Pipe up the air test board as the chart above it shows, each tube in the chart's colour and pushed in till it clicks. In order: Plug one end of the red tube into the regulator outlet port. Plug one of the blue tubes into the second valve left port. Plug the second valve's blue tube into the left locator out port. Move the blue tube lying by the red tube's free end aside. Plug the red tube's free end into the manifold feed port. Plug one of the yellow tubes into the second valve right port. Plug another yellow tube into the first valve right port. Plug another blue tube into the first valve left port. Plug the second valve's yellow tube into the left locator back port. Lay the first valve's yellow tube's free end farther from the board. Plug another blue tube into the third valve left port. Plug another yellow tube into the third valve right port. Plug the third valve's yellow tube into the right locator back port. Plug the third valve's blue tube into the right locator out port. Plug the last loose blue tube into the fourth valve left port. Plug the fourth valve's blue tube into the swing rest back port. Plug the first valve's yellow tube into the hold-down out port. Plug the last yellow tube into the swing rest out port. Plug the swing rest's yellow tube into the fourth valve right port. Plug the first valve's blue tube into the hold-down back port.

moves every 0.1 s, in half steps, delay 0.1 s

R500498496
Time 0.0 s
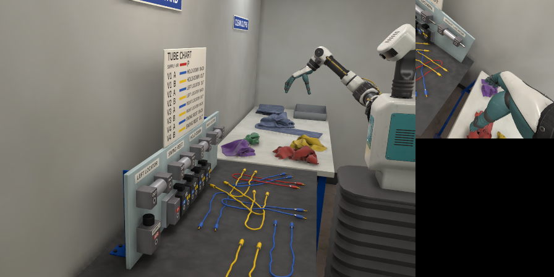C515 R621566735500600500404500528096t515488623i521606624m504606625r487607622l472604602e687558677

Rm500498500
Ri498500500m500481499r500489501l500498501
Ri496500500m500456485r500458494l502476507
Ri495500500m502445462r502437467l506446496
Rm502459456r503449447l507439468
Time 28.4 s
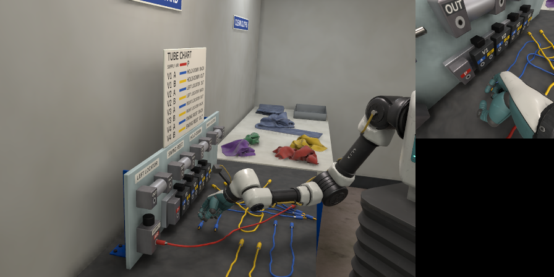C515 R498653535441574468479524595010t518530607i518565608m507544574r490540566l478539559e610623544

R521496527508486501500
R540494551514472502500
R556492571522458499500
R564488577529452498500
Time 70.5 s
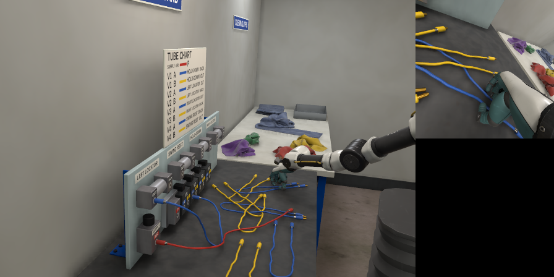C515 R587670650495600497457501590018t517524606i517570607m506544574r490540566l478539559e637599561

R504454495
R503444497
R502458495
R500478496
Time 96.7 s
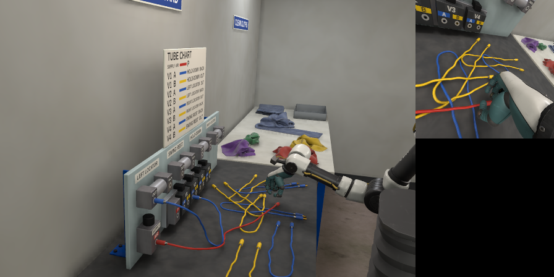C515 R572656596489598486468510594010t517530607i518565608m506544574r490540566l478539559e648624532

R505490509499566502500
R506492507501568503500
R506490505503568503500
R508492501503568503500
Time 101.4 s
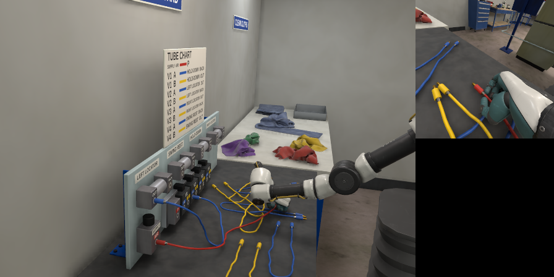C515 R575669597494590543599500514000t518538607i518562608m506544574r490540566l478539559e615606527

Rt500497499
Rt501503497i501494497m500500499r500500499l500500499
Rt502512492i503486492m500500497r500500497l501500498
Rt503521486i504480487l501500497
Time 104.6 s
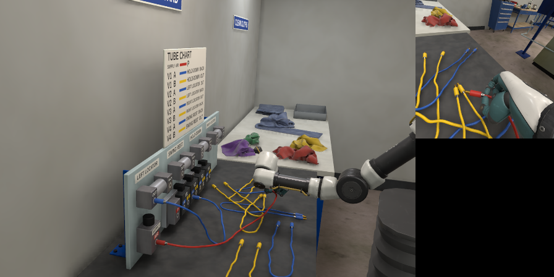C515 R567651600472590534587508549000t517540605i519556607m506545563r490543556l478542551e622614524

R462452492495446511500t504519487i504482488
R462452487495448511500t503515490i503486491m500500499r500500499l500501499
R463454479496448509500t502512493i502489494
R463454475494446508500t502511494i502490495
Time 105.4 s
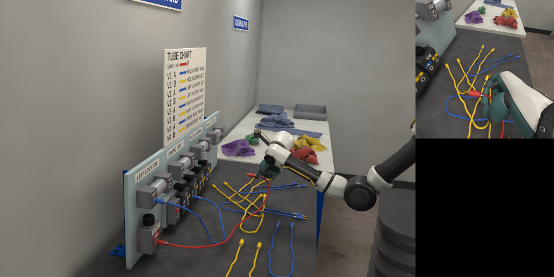C515 R551634590450586495530523593000t518540606i521556607m506545562r490543555l477542551e627618523

R477466474494458504500t501514492i500487493l501500500
R485474480494468504500t502516490i501485491r500500501
R491482487497480503500t502517489i501484490
R495488491499488502500t503514492i503487493m500500499r500501500
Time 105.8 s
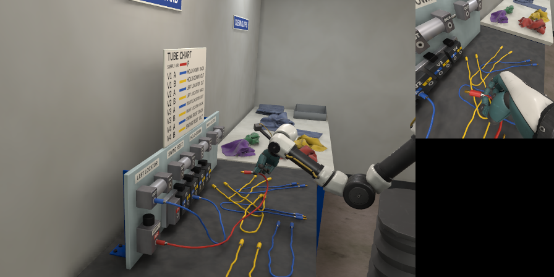C515 R548630587450585483512526596000t517540606i519556607m506545563r490543556l478542551e627617525

Rt502511493i502490494
R502496496500498500500
hold
Rm500500501
hold
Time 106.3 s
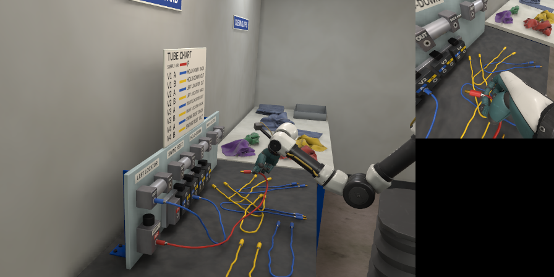C515 R548630586451585482509526596000t517540606i519556607m506545563r490544556l478542551e627617526

hold
B499501505
B498503518
B496505535
B494507550
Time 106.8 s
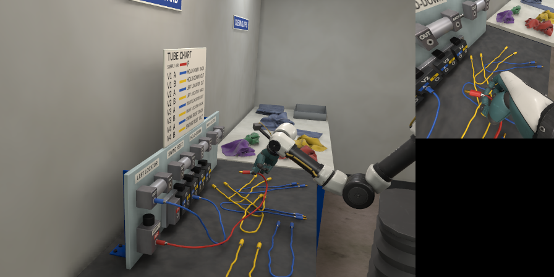C515 R544630582451585480506526596000t517540606i519556607m506545563r490544556l478542551e624617523

B492509559
B492509560
B493508555
R502496501 B496506540
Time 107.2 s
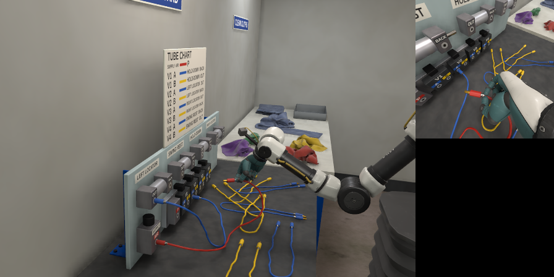C515 R525630553456585471488526596000t517540606i519556607m506545563r490544556l478542551e616617512

B498503523
B501501513
B506502520
B513504536
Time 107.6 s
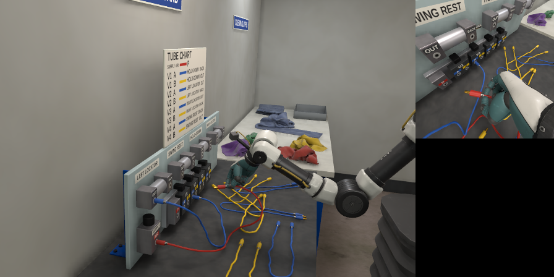C515 R519629545458585468482526595000t517540606i519556607m506545563r490544556l478542551e611617509

B518505551
B520506559
B520507561
B517506553
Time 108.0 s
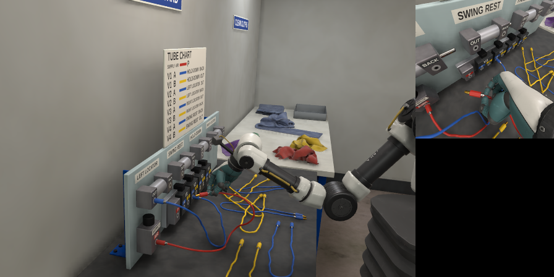C515 R499630523463585463469526591000t517540606i519556607m506545563r490544556l478542551e595617499

B513504539
Rt502511494i502490495r500499500 B507502521
hold
Ri502490494
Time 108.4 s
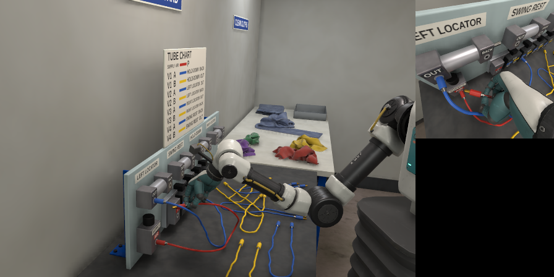C515 R488630507467585460460526588000t517540606i519556607m506545563r490543556l478542551e588617494

hold
hold
Rt501512493
hold
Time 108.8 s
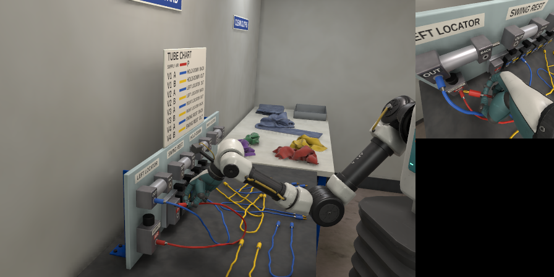C515 R489630507466585459460526588000t519540606i522556607m506545563r490543556l478542551e588617494

hold
hold
hold
hold
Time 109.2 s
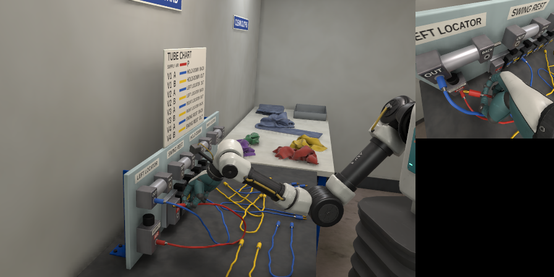C515 R489630507466585459460526588000t519540606i522556607m506545563r490543556l478542551e588617494

hold
hold
hold
hold
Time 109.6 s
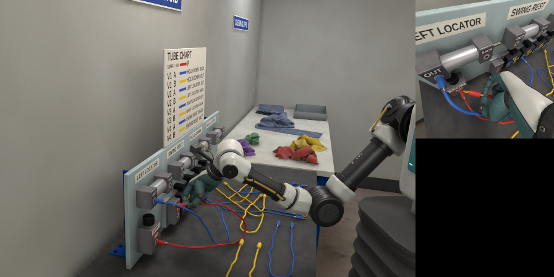C515 R489630507466585459460526588000t519540606i522556607m506545563r490543556l478542551e588617494

hold
hold
hold
hold
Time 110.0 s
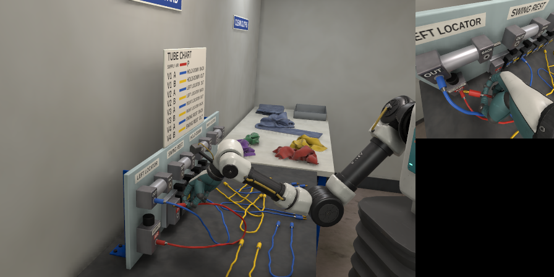C515 R489630507466585459460526588000t519540606i522556607m506545563r490543556l478542551e588617494

hold
hold
hold
hold
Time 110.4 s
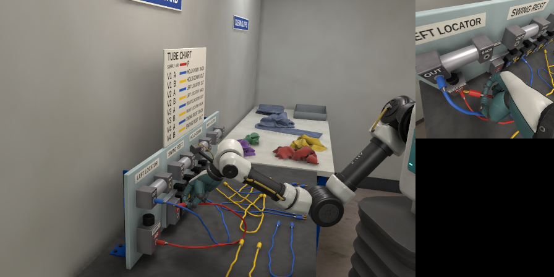C515 R489630507466585459460526588000t519540606i522556607m506545563r490543556l478542551e588617494

hold
hold
hold
R504496502500502500500
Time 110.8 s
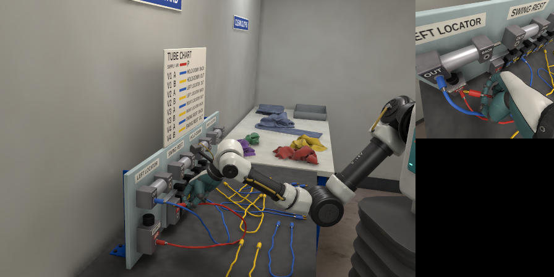C515 R489630507466585459460526588000t519540606i522556607m506545563r490543556l478542551e588617494

R507494523500510500500
R511494549498522499500
R518500572496536500500
R522510582496546500500
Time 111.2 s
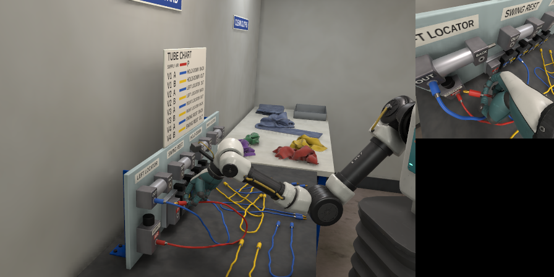C515 R490629516461584463473528592000t518540606i522556607m506545563r490543556l478542551e588617499

R527528576496550500500
R529544562496550500500
R530556551496550500500t501513492i499488493
R528564545497550501500t501512493i499490494
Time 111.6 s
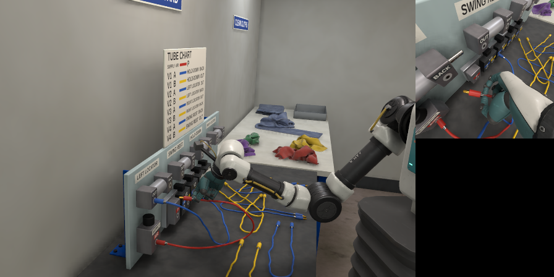C515 R495638530451583475505531595000t519540606i522556607m506545563r490543556l478542551e592619505

R527576537497550501500
R523584526497546501500
R502570519497532503500
R483548514499518502500i502489494
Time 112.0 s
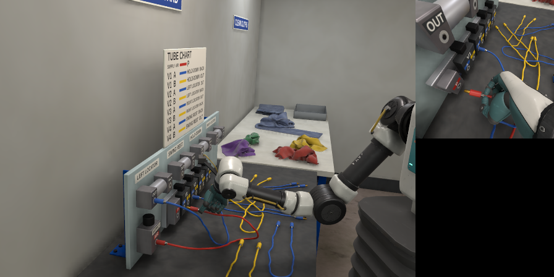C515 R499652537445583489531533589000t517540606i519556607m506545563r490543556l478542551e595621505

R476522509499506502500t502513492i502488493
R485508504
R495500502t502511493i501489494
hold
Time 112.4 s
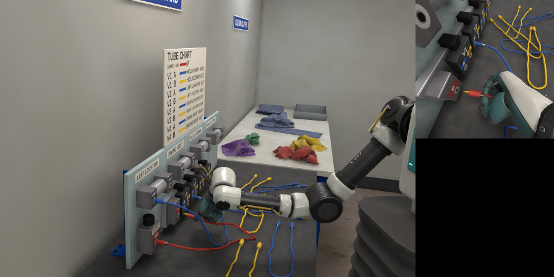C515 R494657539444582491535534587000t519540606i523556607m506545563r490543556l478542551e591619505

R501494498
hold
hold
hold
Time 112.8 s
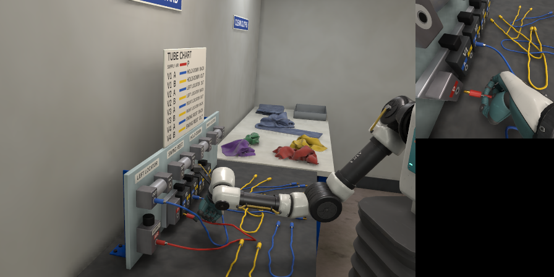C515 R494657539444582491535534587000t517540606i519556607m506545563r490543556l478542551e591619505

hold
hold
hold
hold
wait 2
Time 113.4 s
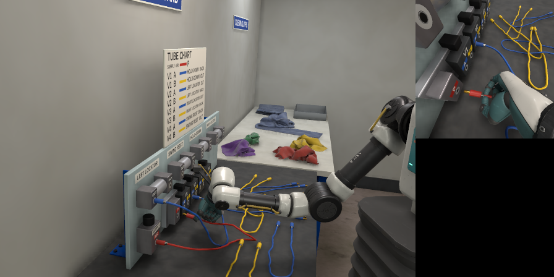C515 R494657539444582491535534587000t517540606i519556607m506545563r490543556l478542551e591619505

hold
hold
hold
hold
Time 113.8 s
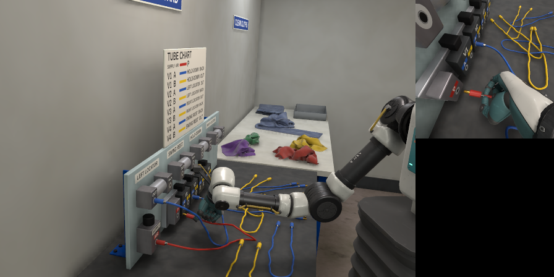C515 R494657539444582491535534587000t517540606i519556607m506545563r490543556l478542551e591619505

hold
hold
hold
hold
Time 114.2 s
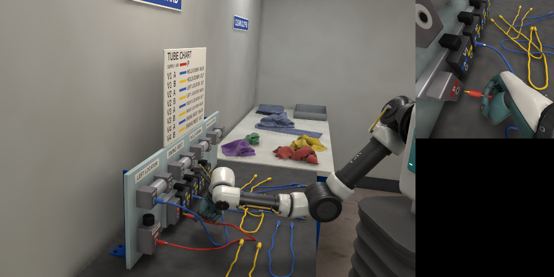C515 R494657539444582491535534587000t517540606i519556607m506545563r490543556l478542551e591619505

hold
hold
hold
hold
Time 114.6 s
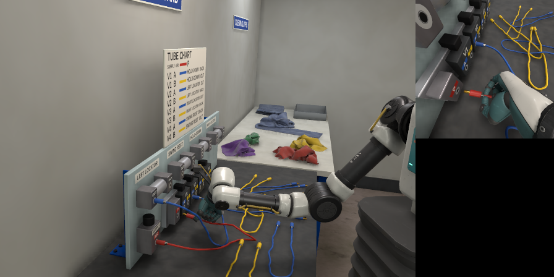C515 R494657539444582491535534587000t517540606i519556607m506545563r490543556l478542551e591619505

hold
hold
R503496499497500497500
R503496499495498491500
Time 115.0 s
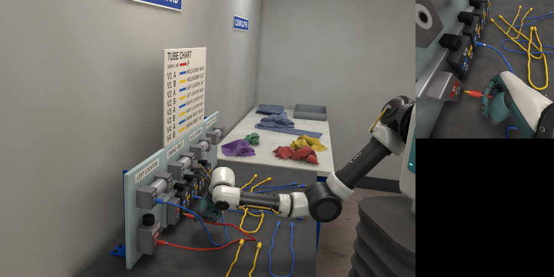C515 R494657539445583490535534587000t517540606i519556607m506545563r490543556l478542551e591618505

R500496500494496484500
R500498500493494481500
R500496500492494483500
R502496501495496487500
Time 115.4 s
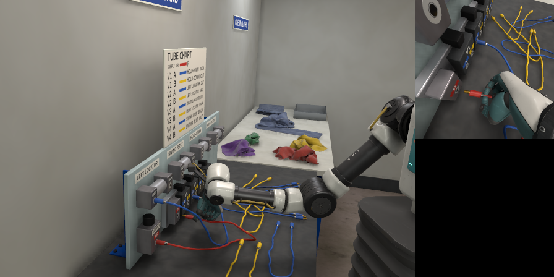C515 R494658539456588484536534587000t517540606i519556607m506545563r490543556l478542551e586615506

R502496501497498492500
R501494498498500495500
R503496499499500497500
hold
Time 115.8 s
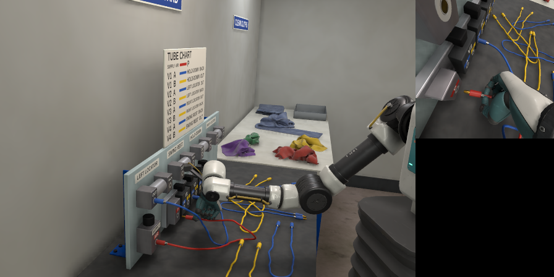C515 R494658539459589482537534586000t517540606i519556607m506545563r490543556l478542551e584613507

hold
hold
hold
hold
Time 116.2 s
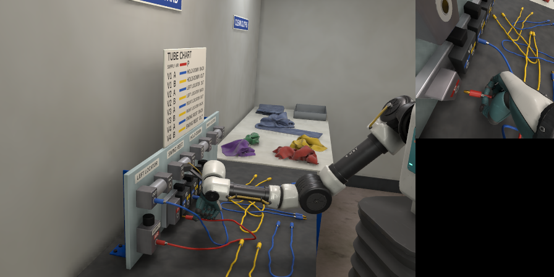C515 R494658539459589482537534586000t517540606i519556607m506545563r490543556l478542551e584613507

hold
hold
hold
hold
hold
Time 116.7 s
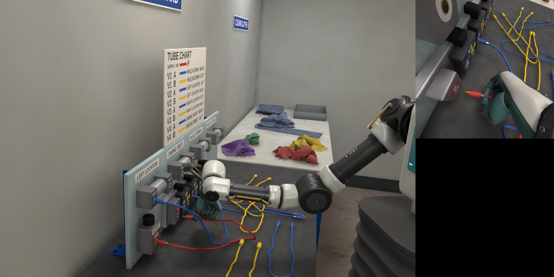C515 R494658539459589482537534586000t517540606i519556607m506545563r490543556l478542551e584613507

hold
hold
hold
hold
hold
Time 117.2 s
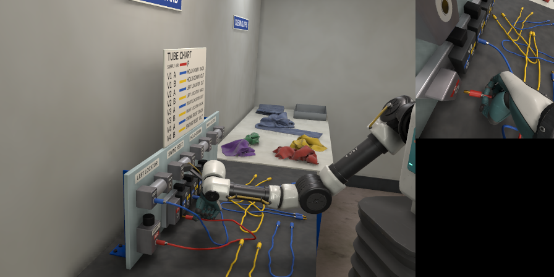C515 R494658539459589482537534586000t517540606i519556607m506545563r490543556l478542551e584613507

hold
hold
R494498499
R486498502
R486496502
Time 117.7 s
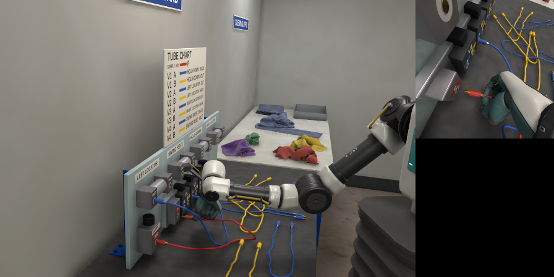C515 R493658539459589482537534586000t517540606i519556607m506545563r490543556l478542551e582611506

R490496502
R493496501
R493496501
R493496501
